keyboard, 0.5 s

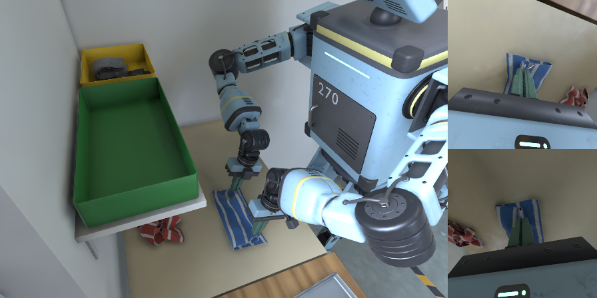R 50 729 645, -27 96 -11, 91 29 29, 3. L 112 730 471, -25 96 -10, -91 -27 -31, 2. Base. Camera 1553, 1 65 76, 100 -1 0

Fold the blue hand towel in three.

R> d6 f14 w2 k1 e1 j1 x2 L> d5 f15 w1 j1 x2
